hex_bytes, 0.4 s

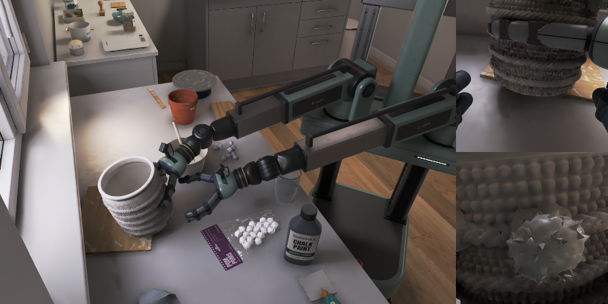R -210 743 745, -62 27 -74, -73 14 67, 126, tips 0 -81 142, 12 82 142, -12 82 141. L -94 765 752, -93 29 -21, -25 -9 97, 118, tips 0 69 146, 12 -66 147, -12 -67 147. Camera 853, 2 62 78, 100 -3 0

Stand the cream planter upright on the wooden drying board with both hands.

7F38829636AD9517930008008008008008107F380080F7F77426FA64E7DC71684C00080081A7F18007ED7F9800800800
